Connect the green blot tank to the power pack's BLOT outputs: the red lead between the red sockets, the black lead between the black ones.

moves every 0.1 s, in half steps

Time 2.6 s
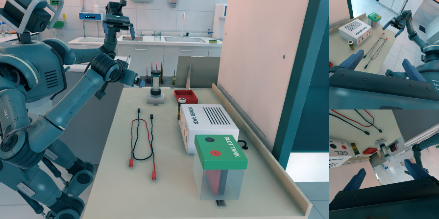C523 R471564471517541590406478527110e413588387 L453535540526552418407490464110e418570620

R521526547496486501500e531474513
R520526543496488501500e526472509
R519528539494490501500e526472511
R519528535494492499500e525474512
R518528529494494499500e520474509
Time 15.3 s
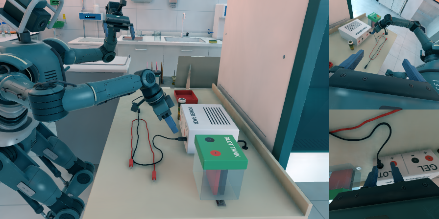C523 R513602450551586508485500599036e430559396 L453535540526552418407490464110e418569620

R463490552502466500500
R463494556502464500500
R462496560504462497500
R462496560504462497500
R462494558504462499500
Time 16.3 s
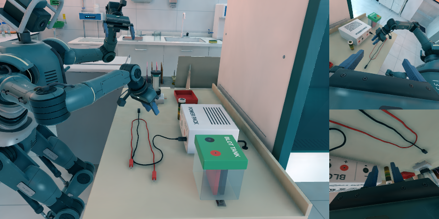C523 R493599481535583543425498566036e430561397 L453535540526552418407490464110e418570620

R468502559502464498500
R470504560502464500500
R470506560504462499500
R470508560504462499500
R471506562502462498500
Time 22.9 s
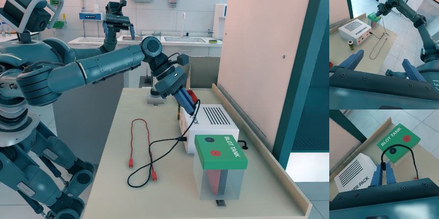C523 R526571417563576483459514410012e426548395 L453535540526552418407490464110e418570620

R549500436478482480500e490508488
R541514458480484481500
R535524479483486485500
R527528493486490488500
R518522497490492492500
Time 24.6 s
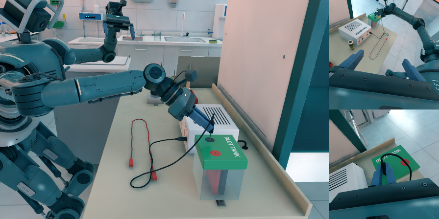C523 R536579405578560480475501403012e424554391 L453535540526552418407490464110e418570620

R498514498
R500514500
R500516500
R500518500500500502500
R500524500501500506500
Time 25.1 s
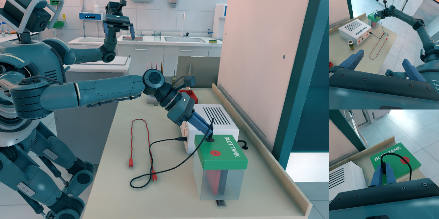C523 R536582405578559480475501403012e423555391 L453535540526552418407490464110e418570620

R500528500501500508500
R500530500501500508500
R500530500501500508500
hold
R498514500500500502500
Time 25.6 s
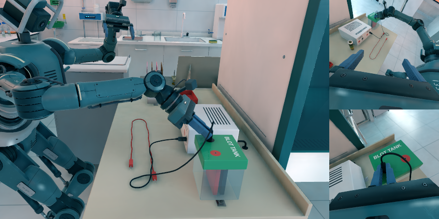C523 R537584405577561481475501403012e424556391 L453535540526552418407490464110e418570620

R498504500500500498500
R498500500
R498498500
R498496500
hold
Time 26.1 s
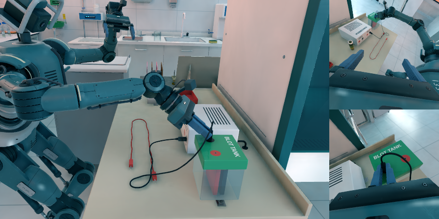C523 R536584405578560481475501403012e423556391 L454535540526552418407489464110e418570620

hold
R500498500500500500518
hold
hold
hold
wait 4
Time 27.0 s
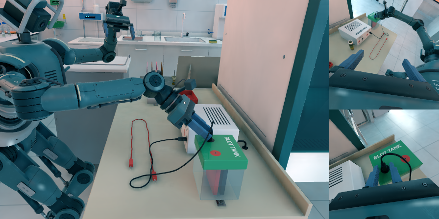C523 R536584405578560481475501403030e423556391 L453535540526552418407490464110e418570620

R496498501
R489492504
R481484506
R469472508
R457460510
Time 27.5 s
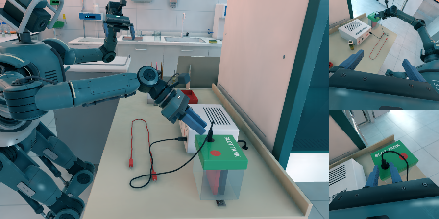C523 R531579407578560480475501403030e421555388 L454535540526552418407489464110e418570620

R446450514
R439446519500500500540
R430452529500500500540
R423462534500500500540
R420470539500500500540
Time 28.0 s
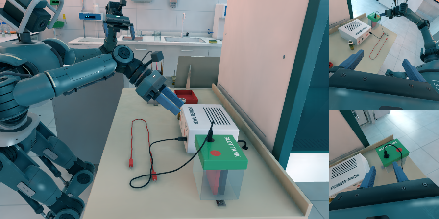C523 R512567414578559481475501403053e411552382 L453535540526552418407489464110e418570620

R417476544
R415480546e474488489
R415480546
R417482544
R424484540
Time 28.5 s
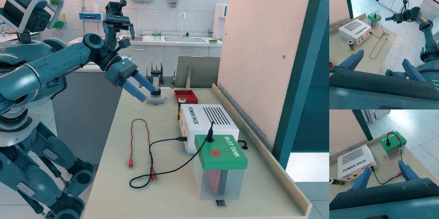C523 R490561426578559481475501403079e404550379 L453535540526552418407490464110e418570620

R441486531
R459490522
R478496512
R491498508
R498500502
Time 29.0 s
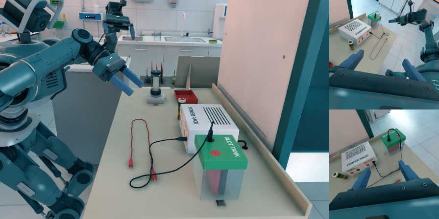C523 R482559430578559481475501403079e403549379 L453535540526552418407490464110e418570620

hold
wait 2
B500499500
B500496499
R500500500 B501492497
B501488495
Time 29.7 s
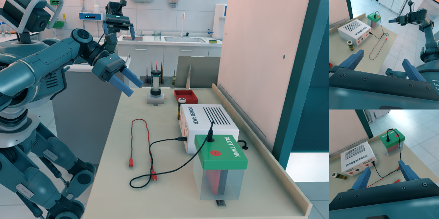C523 R482559428578560480475501403079e403549377 L454535538526552418407490464110e419570618

B502485494
B502481493
B502477492
B502474491
B503471490
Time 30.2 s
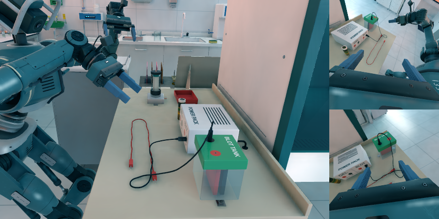C523 R481559414577560478472501404079e401549365 L456535524523552418406490467110e424570605

B503468488
B503466487
B503465487
B503464487
B503463487
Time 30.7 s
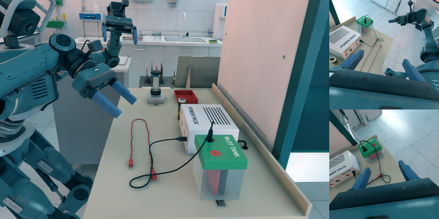C523 R479559390576560475468501405079e397549345 L460535501520552417405489471110e431570583

B503462486
B503461486
B503462486
B503463487
B503465487
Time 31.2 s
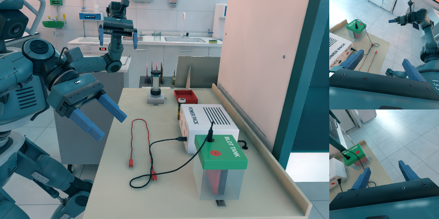C523 R476559363575560471463501407079e391549322 L462535475515552416403490476110e437570559

B503466487
B503468488
B503470489
B503473490
B502477492
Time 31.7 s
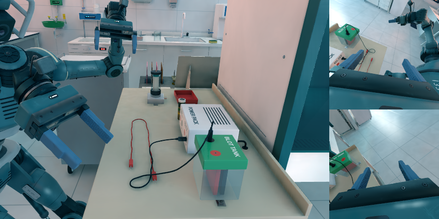C523 R472559341573560467459501409079e385549304 L463535453511552415402490481110e442570538

B502480493
B502483494
B501487495
B501491497
B500495498
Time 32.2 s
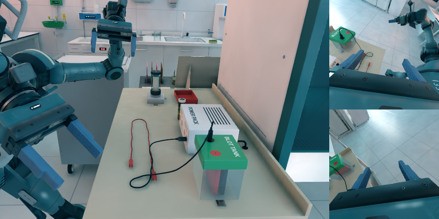C523 R469559330573560466457501410079e383549295 L463535443510552415402490482110e444570528

hold
hold
hold
hold
hold
hold
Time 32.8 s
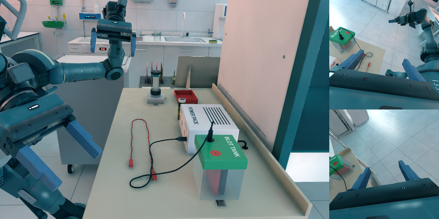C523 R469559329573560466457501410079e382549294 L463535443510552415402490483110e444570528

L500502500
L503506501502500499460
L508520503504500500460
L516538507509502501460
L526560511514504499460
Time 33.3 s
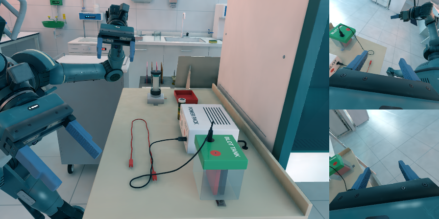C523 R469559329573560466457501410079e382549294 L465541444509556417402490483084e443571528

L535578516521502498460
L538590519523502499460
L538594519523504499460
L538596519524504501464
L540596519526504500500
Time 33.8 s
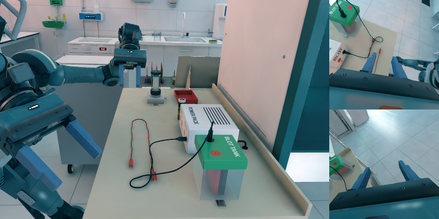C523 R469559329573560466457501410079e382549294 L475566449506572431401494485039e441578530

L540594520525504499500
L540594520525504499500
L540594520525502499500
L538594519523502499500
L537592517522502500500
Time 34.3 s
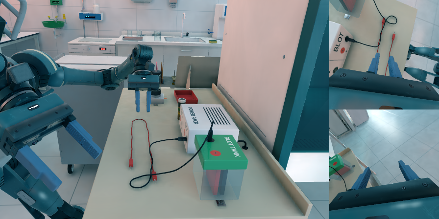C523 R469559329573560466457501410079e382549294 L486593454505586449401498488026e440583529

L533586513519504499500
L524576506514502499500
L514562499510500498500
L507544495
L504528494
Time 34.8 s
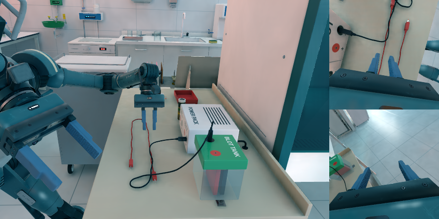C523 R469559329573560466457501410079e382549294 L491610455505591458401500489026e440587527

L500514496
L499506498
L500502500
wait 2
L499502498
L500508496500500500494
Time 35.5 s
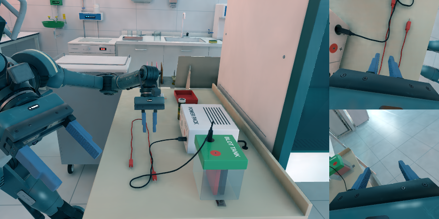C523 R469559329573560466457501410079e382549294 L491611454505591458401500489026e439588527

L503524490
L504538488
L503540486
L503534486
L502526488
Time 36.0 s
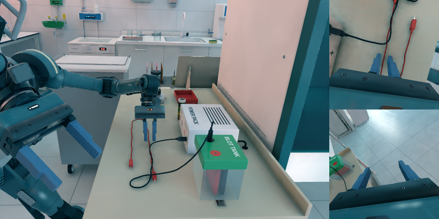C523 R469559329573560466457501410079e382549294 L491620451505591458401500489020e439592525

L500520489
L501512493
L501506497
hold
hold
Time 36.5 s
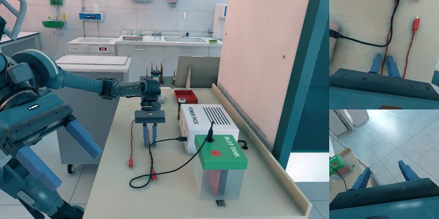C523 R469559329573560466457501410079e382549294 L491623450505591458401500489020e439593525

L500500500500500500480
hold
hold
hold
hold
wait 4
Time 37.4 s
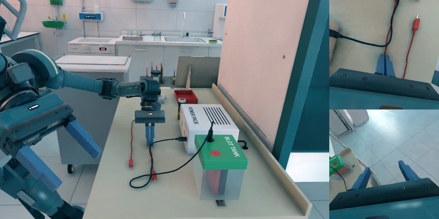C523 R469559329573560466457501410079e382549294 L491623450505591458401500489002e439593525

L503500503
L510498513
L517496526
L524494538
L528492549
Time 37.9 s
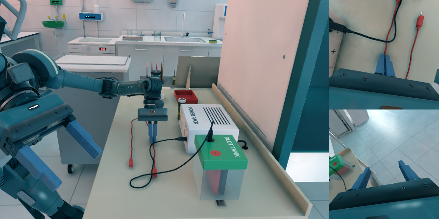C523 R469559329573560466457501410079e382549294 L495622455505591458401500489002e439592526

L526492559
L521494565
L512496568
L504498569
L496500571
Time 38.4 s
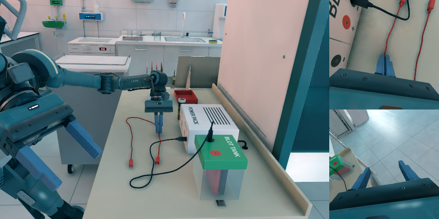C523 R469559329573560466457501410079e382549294 L499620472505591458401500489002e435589533

L495500573
L494500571
L492502572
L490504571
L490504571
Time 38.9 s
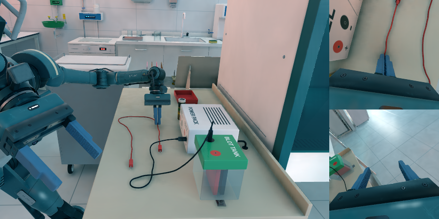C523 R469559329573560466457501410079e382549294 L497621492505591458401500489002e426586541

L488506567
L488504563
L490504549
L493502535
L497502519
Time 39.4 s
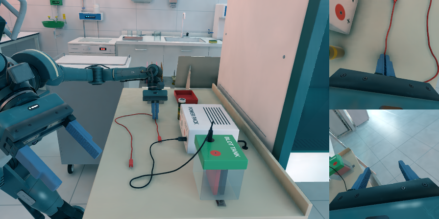C523 R469559329573560466457501410079e382549294 L495622507505591458401500489002e420583547

L499502509
hold
hold
hold
L500500500500500500524
L502500499
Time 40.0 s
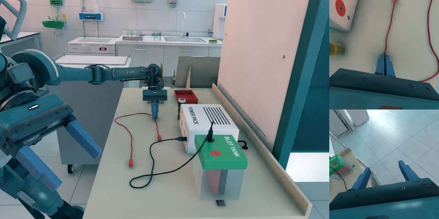C523 R469559329573560466457501410079e382549294 L494622508505591459401500489006e420583547

hold
hold
hold
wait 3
L500498500
L501492497500500500510
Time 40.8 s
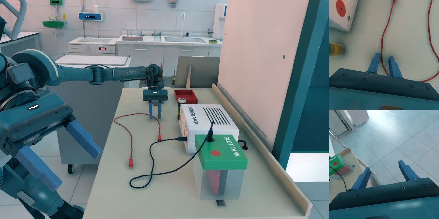C523 R469559329573560466457501410079e382549294 L495622508505591459401500489026e420583547

L500478489498502501500
L501464476496502500500
L506452455496502500500
L508450434494504500500
L512458416493506499500
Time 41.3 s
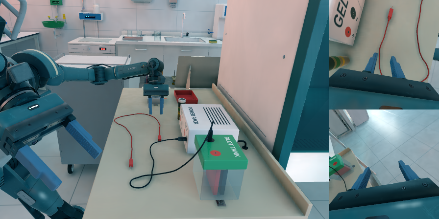C523 R469559329573560466457501410079e382549294 L496612498504589455400500491036e425582544

L513468404493504499500
L515478402493504499500
L516486405494504500500
L512502422494502500500
L507518443496502500500
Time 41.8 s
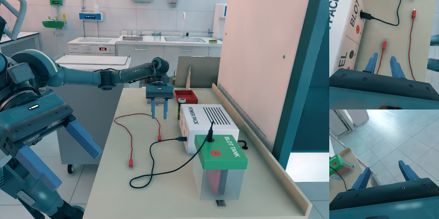C523 R469559329573560466457501410079e382549294 L500607473502586450400500495036e436585533

L504526466
L503526481
L501518493
hold
hold
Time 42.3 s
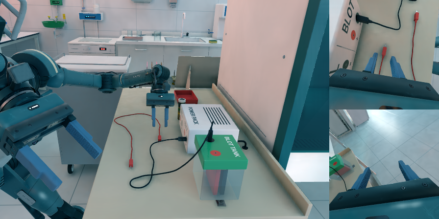C523 R469559329573560466457501410079e382549294 L500612468502586449400500495036e437587531

L500500500
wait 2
L499504498
L500508496500500500485
L499520487
L501532480500502500500
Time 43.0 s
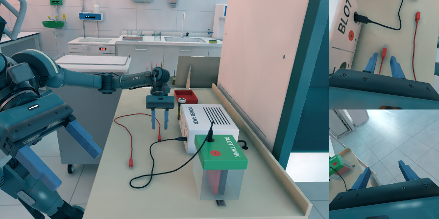C523 R469559329573560466457501410079e382549294 L500615466502586449400500495036e437588531

L501534480
L502528484
L499522487
L500516489
L501510493
